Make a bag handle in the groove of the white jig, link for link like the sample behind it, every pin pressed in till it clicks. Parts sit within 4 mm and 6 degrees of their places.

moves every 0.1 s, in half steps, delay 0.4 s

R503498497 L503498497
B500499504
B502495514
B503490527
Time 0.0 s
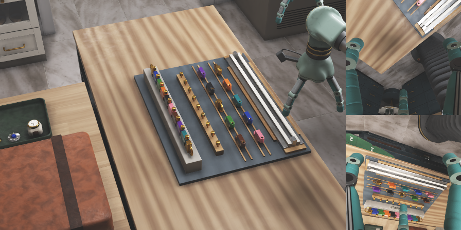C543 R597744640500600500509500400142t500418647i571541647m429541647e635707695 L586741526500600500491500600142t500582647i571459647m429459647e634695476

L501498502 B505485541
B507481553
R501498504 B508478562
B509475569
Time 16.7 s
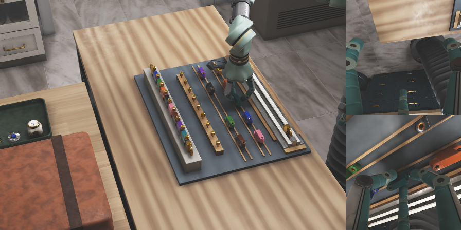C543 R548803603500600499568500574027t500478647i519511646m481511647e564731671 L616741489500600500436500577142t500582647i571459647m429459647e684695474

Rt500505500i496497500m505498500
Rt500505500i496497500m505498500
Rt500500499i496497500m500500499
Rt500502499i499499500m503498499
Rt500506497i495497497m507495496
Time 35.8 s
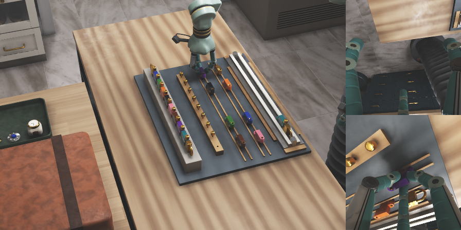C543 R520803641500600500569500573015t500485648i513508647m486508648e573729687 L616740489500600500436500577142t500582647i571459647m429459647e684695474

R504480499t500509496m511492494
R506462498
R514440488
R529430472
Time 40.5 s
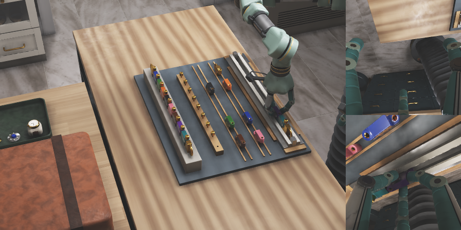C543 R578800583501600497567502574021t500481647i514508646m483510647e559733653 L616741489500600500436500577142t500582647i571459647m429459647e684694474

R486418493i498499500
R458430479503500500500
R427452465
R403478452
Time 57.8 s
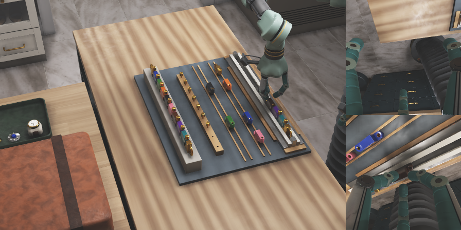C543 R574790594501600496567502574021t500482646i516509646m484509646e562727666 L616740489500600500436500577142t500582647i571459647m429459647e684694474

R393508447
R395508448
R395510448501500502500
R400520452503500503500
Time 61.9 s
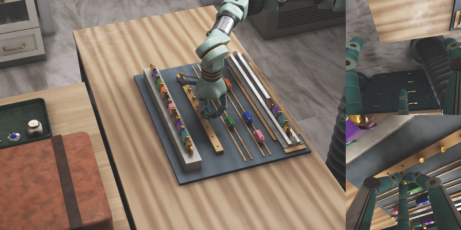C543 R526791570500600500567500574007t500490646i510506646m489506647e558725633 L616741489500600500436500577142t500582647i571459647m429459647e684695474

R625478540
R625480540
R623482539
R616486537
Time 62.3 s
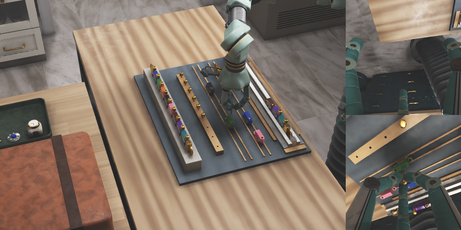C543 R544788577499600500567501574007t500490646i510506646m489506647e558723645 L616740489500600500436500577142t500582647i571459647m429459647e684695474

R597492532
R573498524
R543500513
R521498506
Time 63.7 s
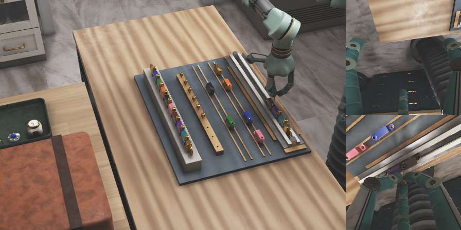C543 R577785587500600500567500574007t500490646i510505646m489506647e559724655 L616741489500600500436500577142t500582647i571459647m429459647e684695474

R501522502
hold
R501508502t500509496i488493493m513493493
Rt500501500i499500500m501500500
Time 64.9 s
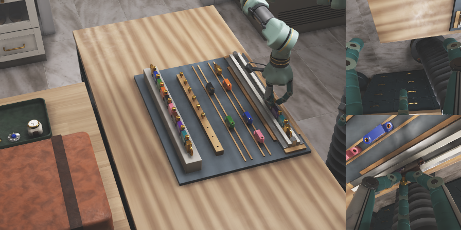C543 R577794587500600500567500574012t500487646i512507646m487508647e559729655 L616741489500600500436500577142t500582647i571459647m429459647e684695474

R504458502t500504500i496498500m504497500
R504468502
Rt500504500i496498500m504497500
Rt500504500i495498500m505497500
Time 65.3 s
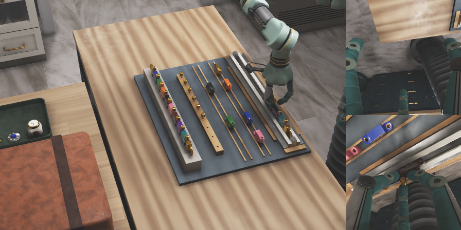C543 R577793587500600500567500574019t500483646i515508647m484509647e559728655 L616741489500600500436500577142t500582647i571459647m429459647e684695474

Rt500504500i495498500
Rt500504500i495497500m505497500
Rt500504501i495497500m505497500
Rt500504501i496497500m505497500
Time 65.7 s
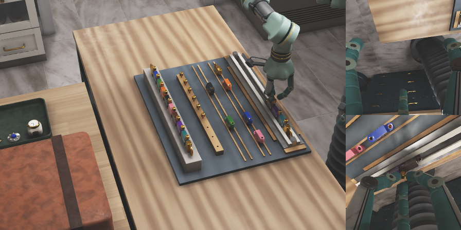C543 R577788587500600500567500574011t500487646i512507647m488507647e559726656 L616740489500600500436500577142t500582647i571459647m429459647e684695474

R503506500t500505500
R503522500t500505497i493496496m507496496
R503536500t500505497i493496496m507496496
R503542500t500508496i489494494m511494494
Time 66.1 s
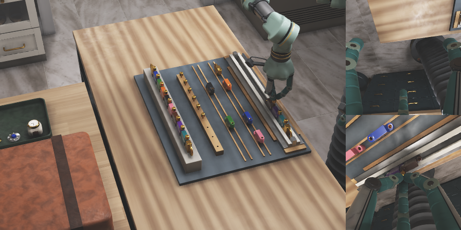C543 R577788587500600500567500574001t500491647i507504647m493504647e559726656 L616741489500600500436500577142t500582647i571459647m429459647e684695474

R501542502
hold
R501520502
hold
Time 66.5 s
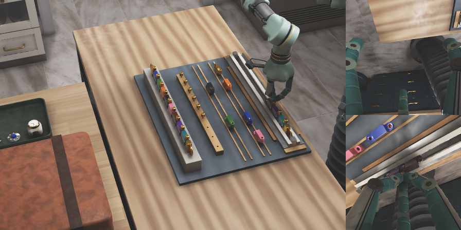C543 R577790587500600499567501574000t500492647i507503648m494503647e559727655 L616740489500600500436500577142t500582647i571459647m429459647e684695474

hold
R500478503
R497442497m510494495
R487448469t500502497i495497496m505497496
R476480436t500492499i505503498m495503498
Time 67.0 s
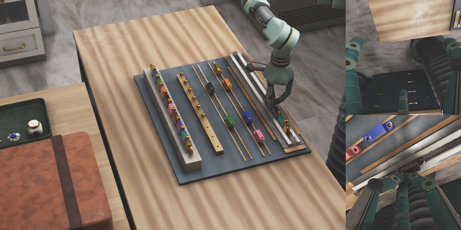C543 R577793587499600499567501574000t500493647i507503648m494503647e559729655 L617740489500600500436500577142t500582647i571459647m429459647e684695474

R469520413t500486499i512507499m488507499
R463536402t500487500i512507500m488508500e491516402
R463540402e496518403
R464534410i504503500e499516411
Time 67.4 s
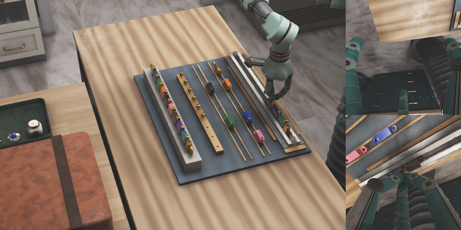C543 R575787584500600500567500574000t500492647i507503647m494503647e559725654 L616741489500600500436500577142t500582647i571459647m429459647e684695474

R471528427m498501500
R478518447
R489506469
hold
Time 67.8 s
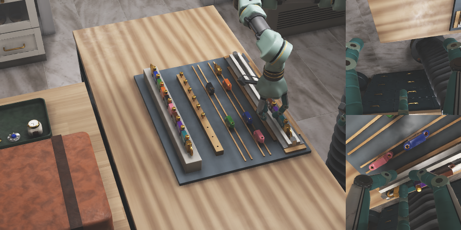C543 R569793568500600500567500574026t500478646i518510647m482511647e558727639 L616740489500600500436500577142t500582647i571459647m429459647e684694474

hold
hold
hold
R491508505
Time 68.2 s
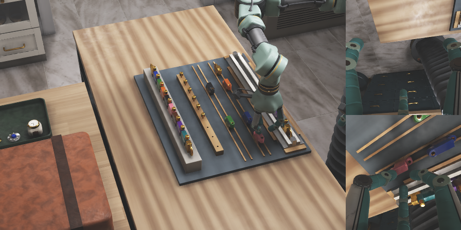C543 R565796559500600500567500574028t500478646i519511646m481511647e558729629 L616741489500600500436500577142t500582647i571459647m429459647e684695474

R481520509500502500500
R479530510
R487532509
R495526504
R500516503
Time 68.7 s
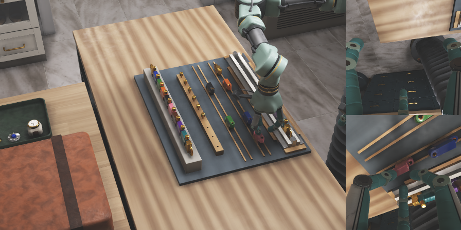C543 R564797559500600500567500574028t500478646i519511646m481511647e558730629 L616741489500600500436500577142t500582647i571459647m429459647e684695474

hold
hold
hold
Rt500504500i497498500m503498500
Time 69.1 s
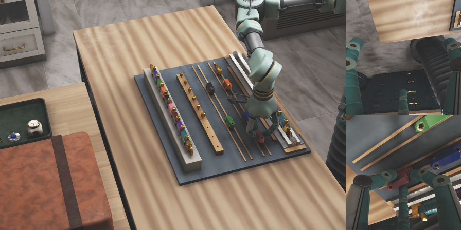C543 R562802560500600500568500573028t500478646i519511646m481511647e558733630 L616741489500600500436500577142t500582647i571459647m429459647e684695474

Ri496497500m504497500
Rt500505500m504497500
Rt500504500i496498500m504497500
Rt500504500i496498500m505498500
Rt500505500i496498500m505498500
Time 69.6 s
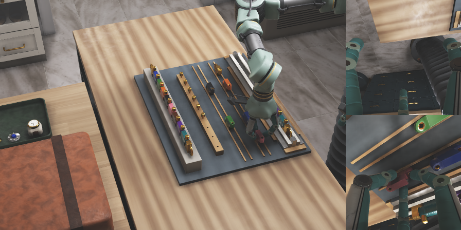C543 R562803560500600500568500573027t500479646i518511646m481511647e558733630 L616741489500600500436500577142t500582647i571459647m429459647e684695474

Rt500499500i496497500m500500499
Rt500502499i498499499m503498498
Rt500506497i494496496m508495496
Rt500509496i492496495m510493495
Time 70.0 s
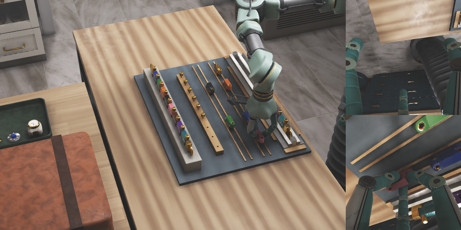C543 R562803560500600500568500573016t500484647i514508647m486508647e558733630 L616741489500600500436500577142t500582647i571459647m429459647e684695474

R503494500
R503480500t500507497
R501462502
R501442510
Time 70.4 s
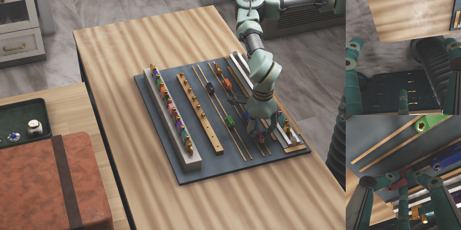C543 R562803560500600500568500573013t500485647i512507646m487508647e558733630 L616741489500600500436500577142t500582647i571459647m429459647e684695474

R501430526
R501438560
R499458594
R497482619
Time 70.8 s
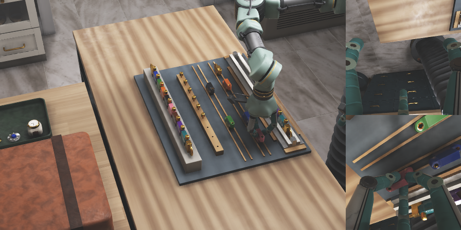C543 R562801560500600500568500573012t500485646i511506646m488508646e558732630 L616741489500600500436500577142t500582647i571459647m429459647e684695474

R498498629
R499506630
R505508628502498499500
R524508617
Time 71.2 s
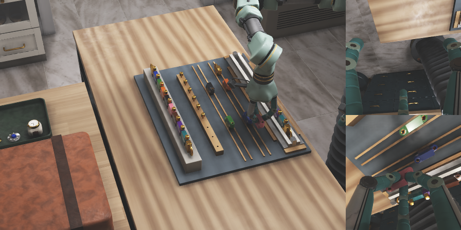C543 R561791568500600500568500573012t500485646i511506646m488508646e557726639 L616741489500600500436500577142t500582647i571459647m429459647e684695474

R548508601
R560506572
R555504545
R537500521
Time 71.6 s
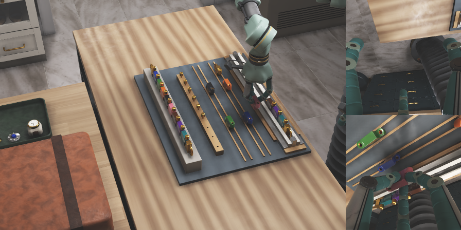C543 R561792590500600499568501573012t500485646i511506646m488508646e561726661 L616740489500600500436500577142t500582647i571459647m429459647e684695474

R519498507500500500500i494496497m508493496
hold
hold
hold
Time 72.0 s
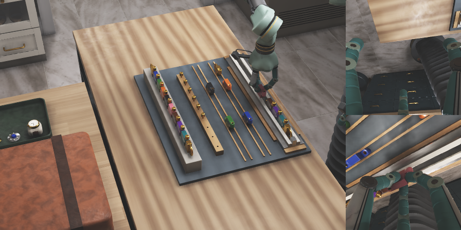C543 R569793605500600500567500574012t500485646i511506646m488508646e566727675 L616740489500600500436500577142t500582647i571459647m429459647e684695474

hold
R504510502497500497500
R506524500493502495500
R506532498
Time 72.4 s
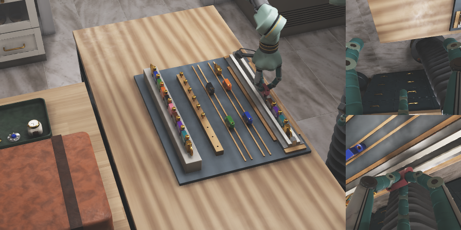C543 R571793606500600500567500574012t500485646i511506646m488507647e566727676 L616741489500600500436500577142t500582647i571459647m429459647e684695474

R505528496
R505520496
R505512496t500506498i495497498m506494497
Rt500502499i498499499m502498499
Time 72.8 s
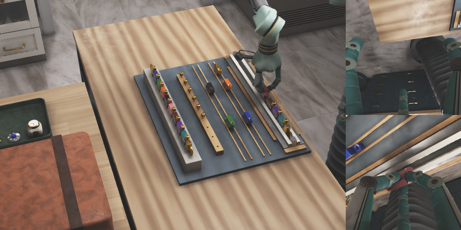C543 R571796606502600498568500573012t500485646i511506646m488507647e567728677 L616741489500600500436500577142t500582647i571459647m429459647e684695474

Rt500499500i501500500m499500500
Rt500498500i502501500m498501500
Rt500497500i503502500m497502500
hold
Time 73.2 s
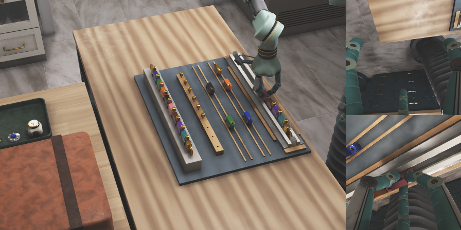C543 R571800605503600497568501573012t500485647i511506646m488507647e567730677 L616741489500600500436500577142t500582647i571459647m429459647e684695474

hold
Ri503502501
R503494500i503502501
R503476500i504502501m499500500
R500452500t500501500i502501501m500500499
R490426495
R477414488501500502500
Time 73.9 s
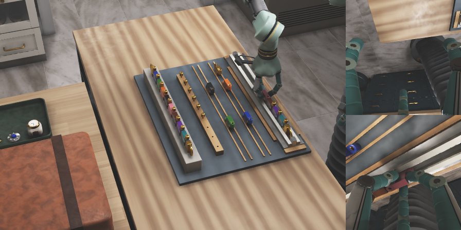C543 R572800605502600497568501573020t500481647i514508646m484510647e567730676 L616741489500600500436500577142t500582647i571459647m429459647e684695474

R443434470t500499500
R411464455t500499500e476476444 Le496504501
R388494444503500500500
R377510440503500503500
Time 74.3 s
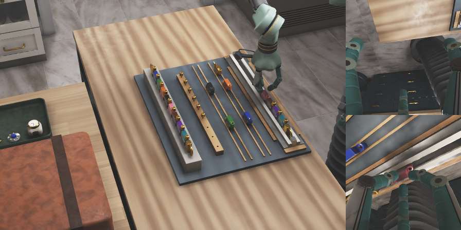C543 R570792605502600497568501573021t500482647i517509647m484509646e567728677 L616741489500600500436500577142t500582647i571459647m429459647e684695474

R377516440503500503500
R378518442503500503500
R381520442
R386524445501498504500
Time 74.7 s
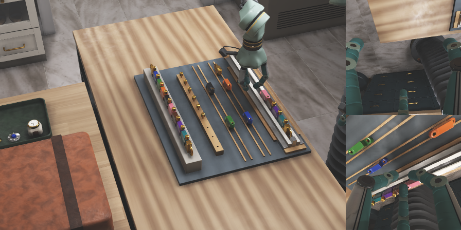C543 R555786597502600498568500573022t500481647i517509647m484509646e564724670 L616741489500600500436500577142t500582647i571459647m429459647e684695474

R405526455
R431524467
R463516482
R485506492
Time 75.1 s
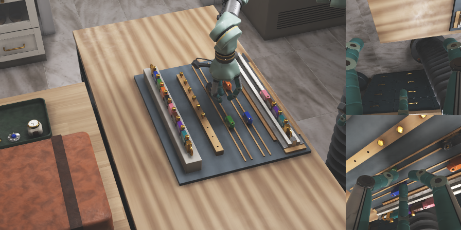C543 R533790587502600499568499573022t500481647i517509647m484509646e559724655 L616741489500600500436500577142t500582647i571459647m429459647e684695474

hold
hold
hold
hold
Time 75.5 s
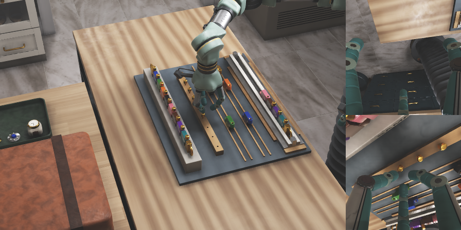C543 R522794581501600500567500574022t500481647i517509647m484509646e558726643 L616741489500600500436500577142t500582647i571459647m429459647e684695474

R496510498
R492520497
R492530497
R495532497
R499524498
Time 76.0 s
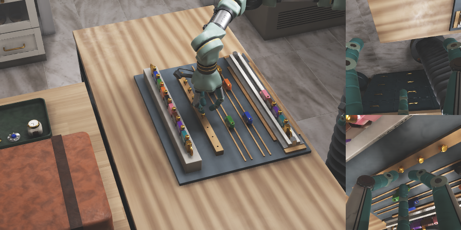C543 R521794581500600500567500574022t500481647i517509647m484509646e558726642 L616740489500600500436500577142t500582647i571459647m429459647e684695474

R502516499
R503504500
hold
hold
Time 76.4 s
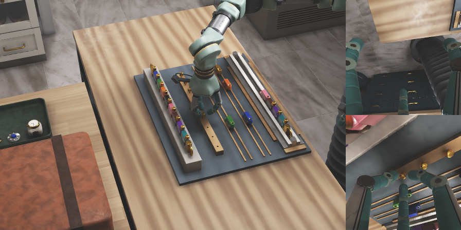C543 R520799581500600500567500574022t500481647i517509647m484509646e558729640 L616741489500600500436500577142t500582647i571459647m429459647e684695474

Rt500505500i495498500m503498501
hold
Rt500506500i495497500m504497500
Rt500506500i495497500m505497500
Rt500505500i495497500m505497500
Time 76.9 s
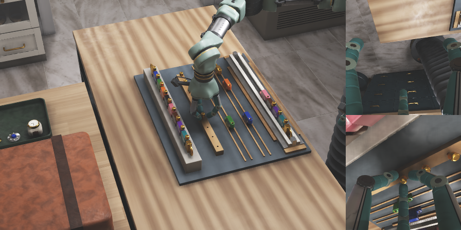C543 R519801580500600500567500574022t500481647i517509647m484509646e558730640 L616740489500600500436500577142t500582647i571459647m429459647e684695474

Rt500502499i498499499m502499499
Rt500505497i493496495m507496495
Rt500509495i488493492m512493492
Rt500511494i486492491m514492491
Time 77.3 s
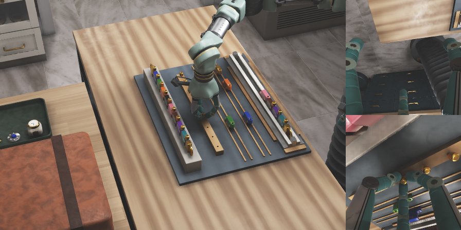C543 R519801581500600500567500574011t500488647i511507647m488507647e558730640 L616741489500600500436500577142t500582647i571459647m429459647e684695474

hold
R504488502
R504474502
R503456500
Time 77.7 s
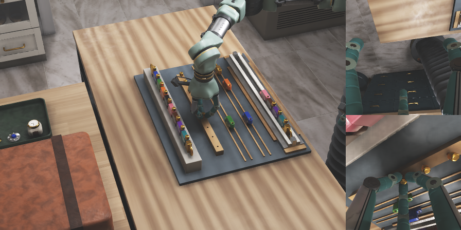C543 R519801581500600500567500574008t500489647i510506647m489506647e558730640 L616741489500600500436500577142t500582647i571459647m429459647e684695474

R504442499
R521444506
R551454516
R585468527
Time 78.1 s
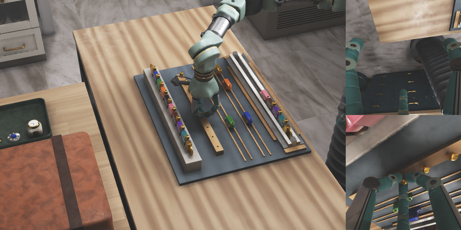C543 R519800581500600500567500574007t500489646i510506646m489506646e558729640 L616741489500600500436500577142t500582647i571459647m429459647e684695474

R608476536
R621478538
R623478539
R625478537
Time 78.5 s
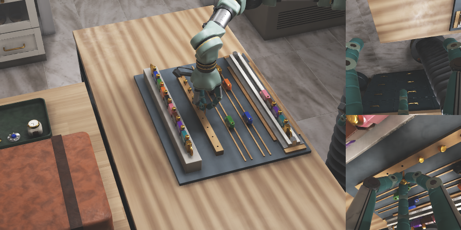C543 R522791581500600500567500574007t500489646i510506646m489506646e558725643 L616741489500600500436500577142t500582647i571459647m429459647e684695474

R625480537
R625482537
R623484539
R608488533
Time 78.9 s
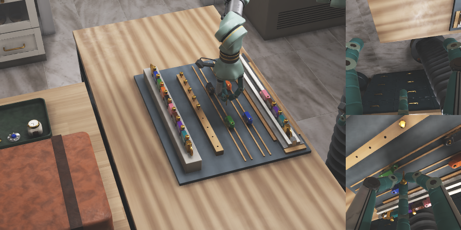C543 R541788588500600499567501574007t500489646i510506646m489506646e560723656 L616740489500600500436500577142t500582647i571459647m429459647e684695474

R586494529
R558500518502500499500
hold
R513498502
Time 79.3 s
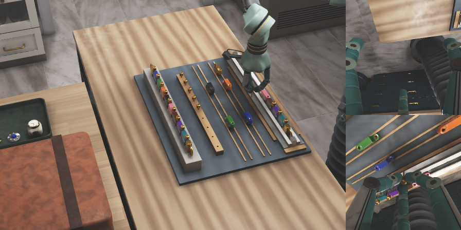C543 R562785594499600499567501574007t500489646i510506646m489506646e562723665 L616741489500600500436500577142t500582647i571459647m429459647e684695474

hold
hold
hold
R503510500t500512493i484491490m516491490
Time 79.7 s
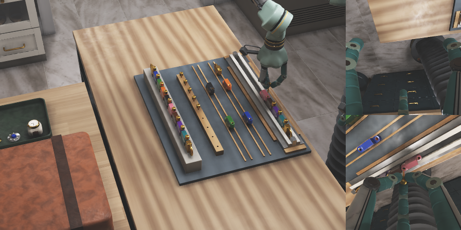C543 R573785598500600500568500574007t500489646i510506646m489506646e563724667 L616740489500600500436500577142t500582647i571459647m429459647e684695474

R501522502t500517490i478487485m522487485
R501532502t500518490i477487484m523487484
R501534502m523487483
R504532502t500517489i478487484
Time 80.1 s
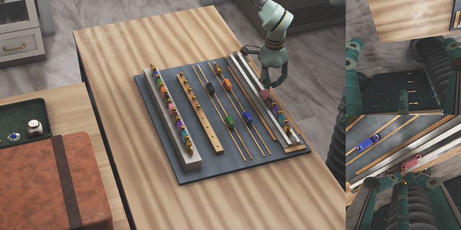C543 R574785598500600500567500574007t500489646i510506646m489506646e563724667 L616741489500600500436500577142t500582647i571459647m429459647e684695474

R504528502
hold
Rt500513493i483490489m518490489
Rt500505498i494496497m506496497
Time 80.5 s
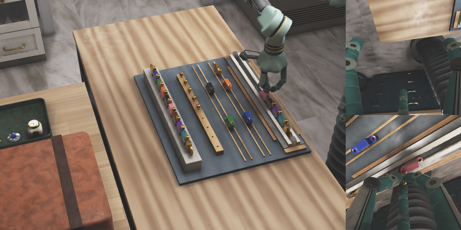C543 R573790598500600500568500574006t500490646i509506646m489506646e563726667 L616741489500600500436500577142t500582647i571459647m429459647e684695474

Rt500499500i500501500m499500500
Rt500498500i502501500m498501500
Rt500497500i503502500m498502500
Rt500497500i503502500m497502500
